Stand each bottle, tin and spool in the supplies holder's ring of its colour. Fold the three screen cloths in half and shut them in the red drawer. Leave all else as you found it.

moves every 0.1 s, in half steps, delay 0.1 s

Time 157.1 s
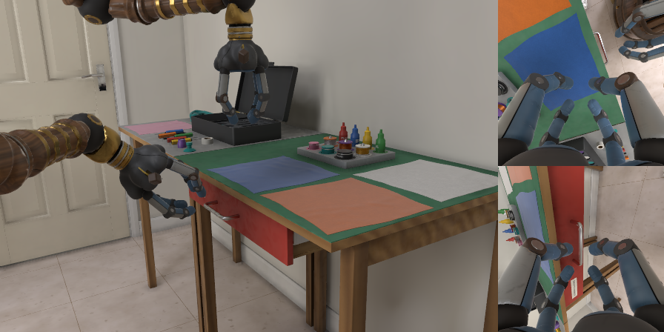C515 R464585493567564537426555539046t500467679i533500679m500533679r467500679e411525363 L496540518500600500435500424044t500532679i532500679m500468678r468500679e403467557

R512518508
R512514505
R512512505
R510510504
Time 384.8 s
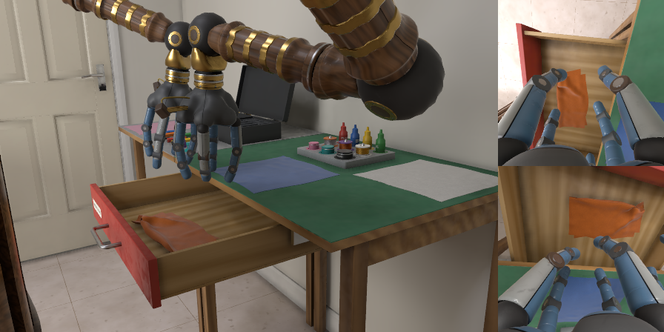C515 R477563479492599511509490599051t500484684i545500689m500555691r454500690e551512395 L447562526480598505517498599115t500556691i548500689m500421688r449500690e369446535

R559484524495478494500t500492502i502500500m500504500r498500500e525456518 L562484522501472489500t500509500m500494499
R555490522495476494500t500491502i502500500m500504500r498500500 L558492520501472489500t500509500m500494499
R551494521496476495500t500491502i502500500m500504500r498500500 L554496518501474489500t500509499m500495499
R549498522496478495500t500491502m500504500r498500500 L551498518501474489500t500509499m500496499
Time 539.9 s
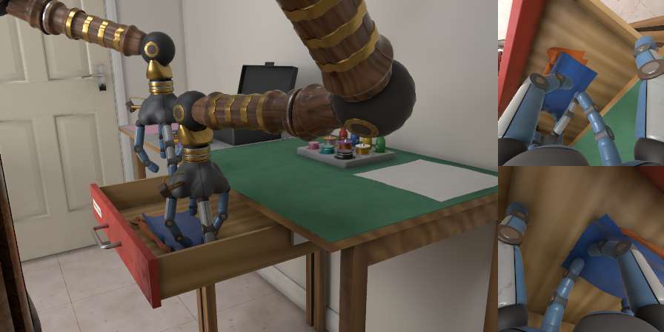C515 R472601472500600500473500596195t500380675i531500678m500639661r495500676e543517396 L447569517500600500473500596195t500621675i532500679m500362662r495500676e350462524

R493498495
R496498495
R499500496
hold
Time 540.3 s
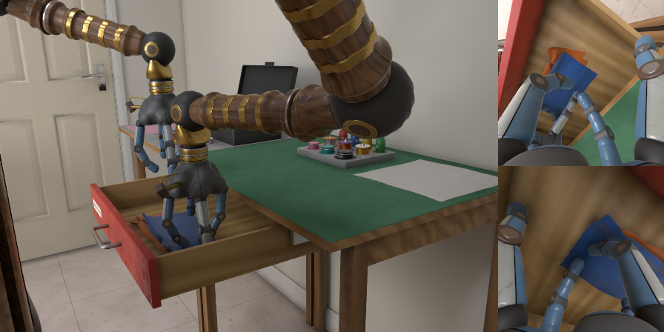C515 R471601471500600500473500596195t500380675i531500678m500639661r495500676e542518396 L447569517500600500473500596195t500621675i532500679m500362662r495500676e350462524

hold
R499496498
R499494498
R496494495e501494507
R494496492
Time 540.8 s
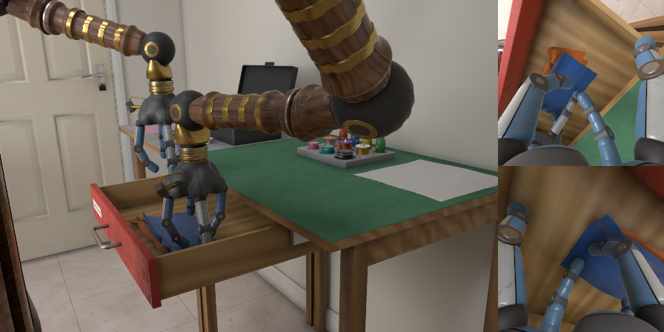C515 R471600471500600500473500596195t500380675i532500679m500639661r495500676e542518396 L447569517500600500473500596195t500621675i532500679m500362662r495500676e350462524

R491496492
R488496492
R489498493
hold
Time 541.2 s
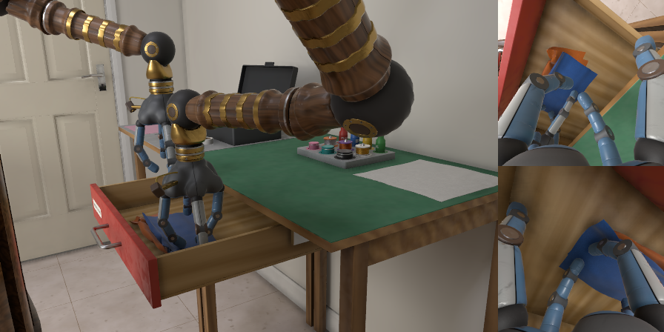C515 R469599470500600500473500596195t500380675i532500679m500639661r495500676e542518397 L447569517500600500473500596195t500621675i532500679m500362662r495500676e350462524

R500498497
hold
R499500498 L499498498
R499500498 L500494503
L498490510
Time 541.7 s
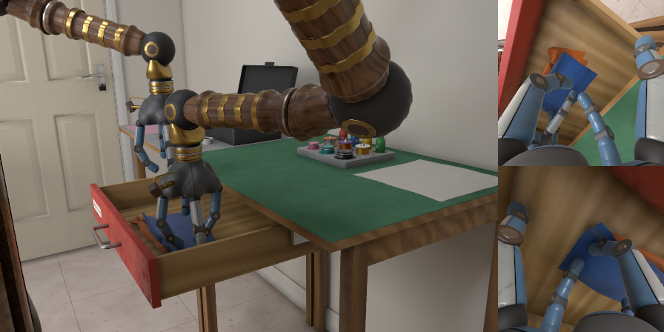C515 R468599470500600500473500596195t500380675i532500679m500639661r495500676e542518397 L447569517500600500473500596195t500621675i532500679m500362662r495500676e350462524

L498484520
R500498497 L499480530
L502476534
L508476535
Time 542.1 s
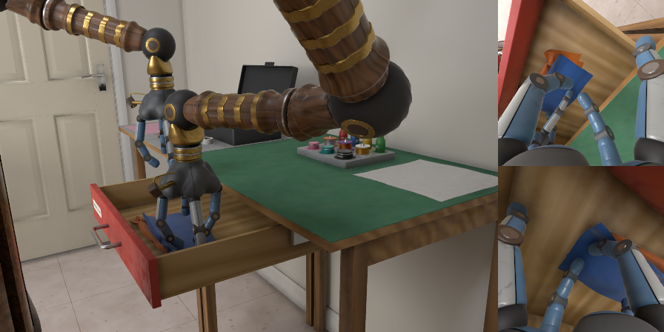C515 R468600470500600500473500596195t500380675i532500679m500639661r495500676e542518397 L447567521500600500473500596195t500621675i532500679m500362662r495500676e350459524

L517478533
L525482531
R499496498 L534484529
R498490501 L541486531
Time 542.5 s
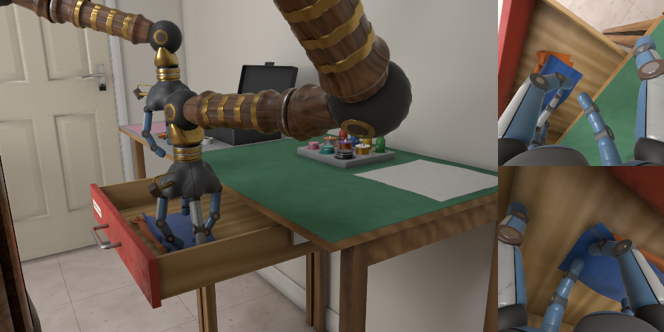C515 R468600470500600500473500596195t500380675i532500679m500639661r495500676e542518397 L451562529500600500473500596195t500621675i532500679m500362662r495500676e353456527

R498484504 L544488531
R497480505 L545490530
R495478507500496500500 L547492529
R492480509503492500500 L548494527
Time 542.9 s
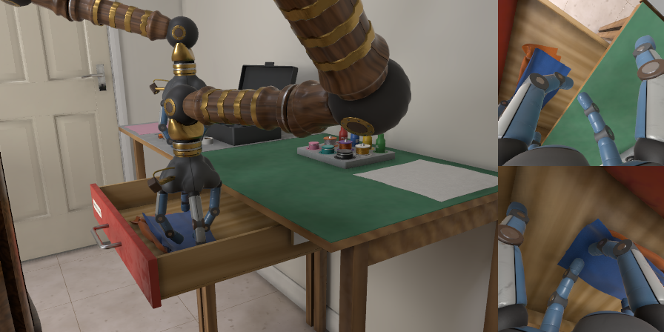C515 R468597471500600500473500596195t500380675i532500679m500639661r495500676e542517398 L461560537500600500473500596195t500621675i532500679m500362662r495500676e362456531

R492486512506486501500 L546496524e549500522
R490490516507482502500 L546498522
R491492520505480503500 L549498519
R491494523504478502500 L550498516
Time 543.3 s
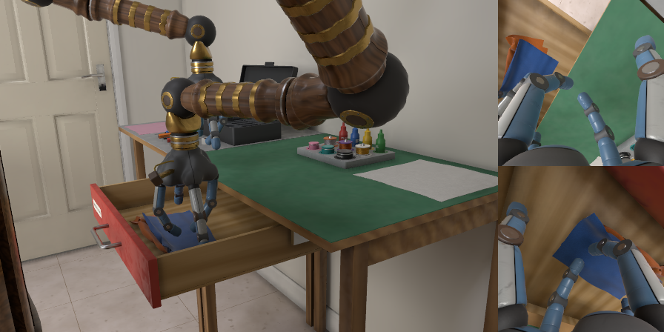C515 R466594474500600503464497593195t500380675i532500679m500639661r495500676e542515401 L471559542500600500473500596195t500621675i532500679m500362662r495500676e373457536

R488496526507478502500 L548498515
R486496527507480502500e494484521 L544498513
R486496527507480502500e494482521 L539496509
R486496527507480502500e492484519 L531496506
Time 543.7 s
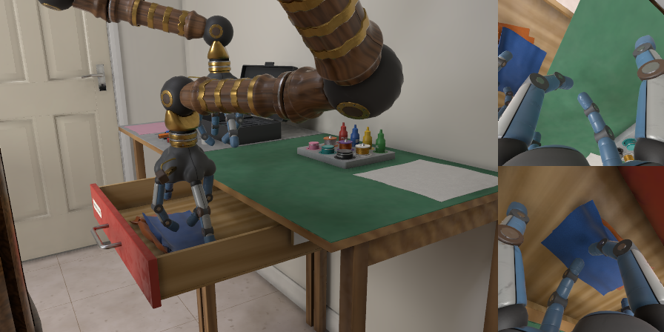C515 R464593480497600506449493586195t500380675i532500679m500639661r495500676e541511405 L482560546500600499473500596195t500621675i532500679m500362662r495500676e383459539

R486496524507480502500 L520498502
R489496525507480502500 L511498501
R489498522507482502500
R490500516505484503500 L500498497
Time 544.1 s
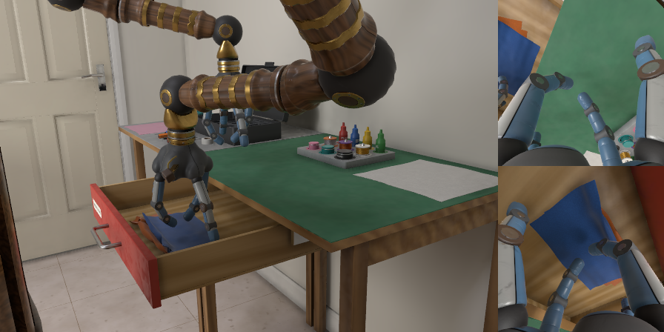C515 R461593486495599510438489578195t500380675i532500679m500639661r495500676e539508408 L487559547500600500473500596195t500621675i532500679m500362662r495500676e388459540

R492506512
R493512511
R494516508
R495516504
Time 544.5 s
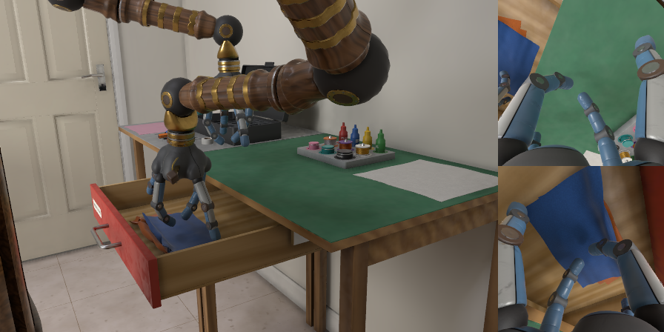C515 R459594491493599512431486571195t500380675i532500679m500639661r495500676e537508410 L488559547500600500473500596195t500621675i532500679m500362662r495500676e388459540

R497512500
R499506498502500499500
hold
hold
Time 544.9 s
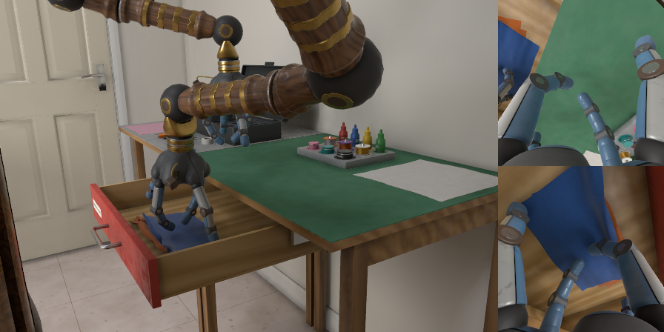C515 R458597492493599512431487571195t500380675i532500679m500639661r495500676e536509410 L488559548500600500473500596195t500621675i532500679m500362662r495500676e388459540

R502498499
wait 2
R500500497
R500502497
R499502498
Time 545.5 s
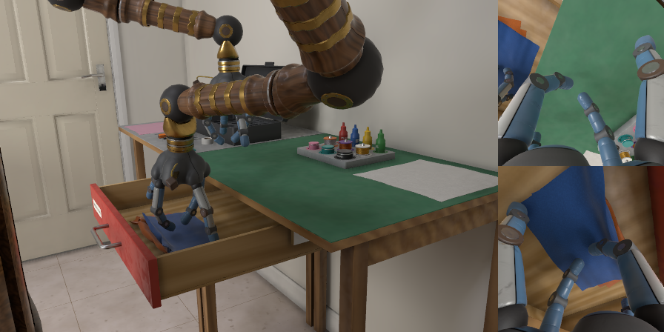C515 R458597492493599512431487571195t500380675i532500679m500639661r495500676e536509410 L488559547500600500473500596195t500621675i532500679m500362662r495500676e388459540

R499502498
hold
hold
hold
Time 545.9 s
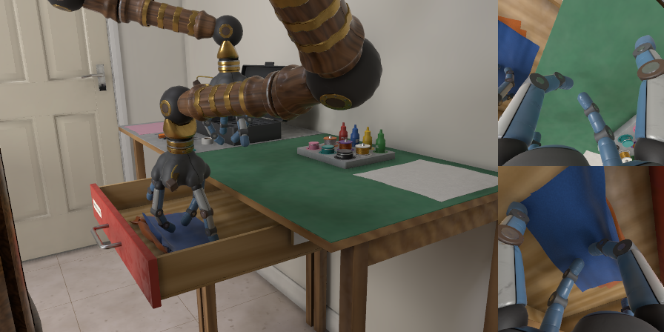C515 R458598492493599512431487571195t500380675i532500679m500639661r495500676e535509410 L488559547500600500473500596195t500621675i532500679m500362662r495500676e388459540

hold
hold
R500500497
R500502497
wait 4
